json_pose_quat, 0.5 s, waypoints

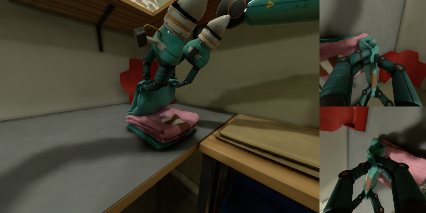R 569 -200 183, 59 37 -72, -49 -53 -69, 1, tips 0 -8 145, 12 10 145, -12 10 147. L 509 -88 180, 63 29 -72, 67 27 69, 2, tips 0 8 145, 12 -12 146, -12 -11 146. Base. Head -17 14. Camera 189 -28 190, 93 -29 -25, -29 -96 0
{"right": {"position": [0.569, -0.200, 0.183], "rotation": [0.311, -0.849, 0.369, -0.213], "gripper": 0.001, "thumb": [0.000, -0.008, 0.145], "index": [0.012, 0.010, 0.145], "middle": [-0.012, 0.010, 0.147]}, "left": {"position": [0.509, -0.088, 0.180], "rotation": [0.194, 0.512, 0.773, 0.319], "gripper": 0.002, "thumb": [0.000, 0.008, 0.145], "index": [0.012, -0.012, 0.146], "middle": [-0.012, -0.011, 0.146]}, "base": [0.000, 0.000, 0.000], "head": [-0.299, 0.251]}

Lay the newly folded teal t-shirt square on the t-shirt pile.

{"right": {"position": [0.535, -0.218, 0.138], "rotation": [0.316, -0.847, 0.370, -0.213], "gripper": 0.000, "thumb": [0.000, 0.016, 0.130], "index": [0.012, -0.005, 0.138], "middle": [-0.012, -0.013, 0.135]}, "left": {"position": [0.475, -0.104, 0.134], "rotation": [0.194, 0.512, 0.771, 0.324], "gripper": 0.000, "thumb": [0.000, -0.017, 0.129], "index": [0.012, 0.008, 0.137], "middle": [-0.012, 0.009, 0.136]}, "head": [-0.298, 0.252]}
